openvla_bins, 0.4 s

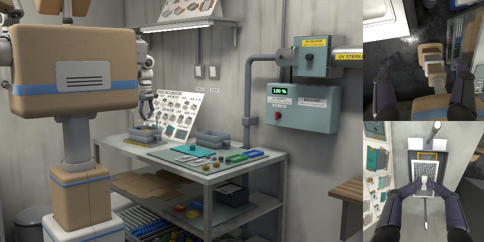R -190 -19 1897, 2 99 17, -66 14 -74, 7, tips 0 -11 145, 0 13 146. L -745 -209 1538, 1 98 18, 82 -11 57, 126, tips 0 75 146, 0 -74 147. Base. Camera 458, -1 -98 -18

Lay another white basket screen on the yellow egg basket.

128 145 131 128 128 128 0 128 128 128 128 128 128 128 128 128 128 128 128 255 128 128 128 128 128 128 128 128 128
